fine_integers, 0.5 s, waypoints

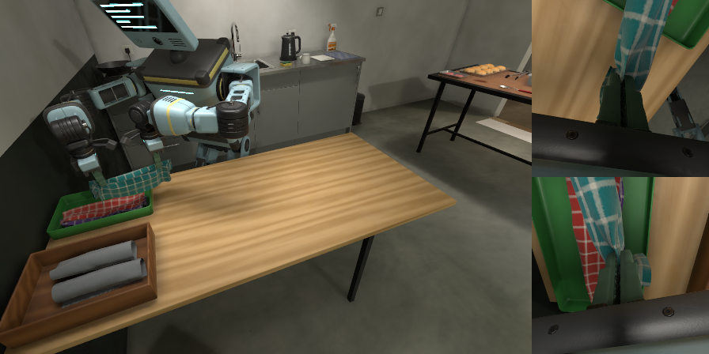R 574 -51 169, -8 -3 -100, 56 83 -7, 3. L 416 55 167, 0 -9 -100, -54 -84 7, 3. Base. Camera 1006 758 681, -74 -32 -59, -37 93 -4
57420,-5111,16857,-8977,-29393,838,316,41585,5455,16740,29328,-8636,335,270,0,0,0

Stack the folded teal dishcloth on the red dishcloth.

57396,-5174,16884,-9008,-29408,867,0,41486,5490,16768,29318,-8656,347,0,3740,-4271,-2019
